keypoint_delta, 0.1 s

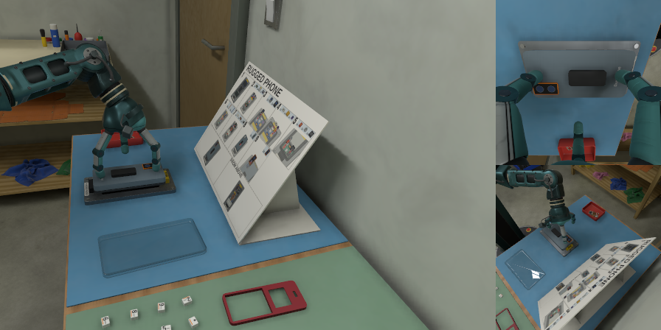R -252 445 749, 1 100 -1, -99 1 14, 125, tips 0 -70 153, 62 36 152, -61 36 153. Base. Camera 498, 5 49 87, 100 -9 0

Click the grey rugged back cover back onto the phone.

R500511499498501501498499501t500500500i499500501m500500500 B500500500
